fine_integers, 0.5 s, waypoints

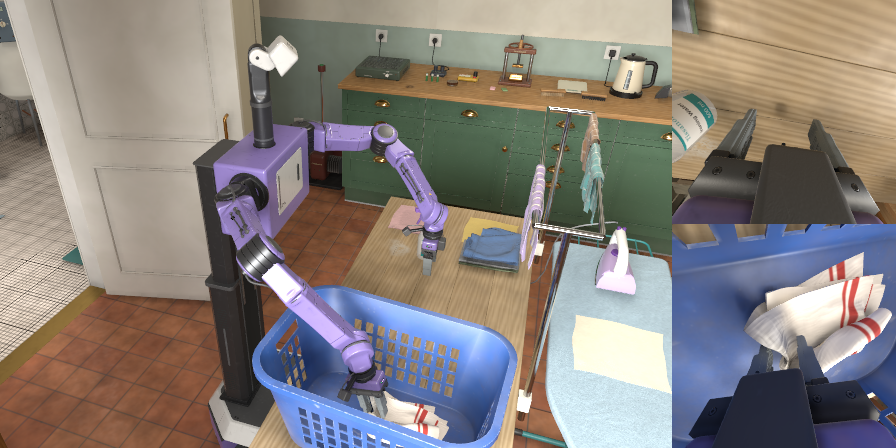R 538 -454 829, 29 -3 -96, 95 -10 29, 36. L 564 171 875, 1 0 -100, -2 -100 0, 76. Base. Camera 761 -1435 2032, -27 80 -53, 95 31 -1
53831,-45402,82871,21676,19454,2863,3624,56437,17122,87485,-31411,299,-83,7578,0,0,0

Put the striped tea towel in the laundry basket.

53011,-45355,84742,21672,19455,2860,3624,56435,17158,87466,-31410,297,-85,7578,5,0,5
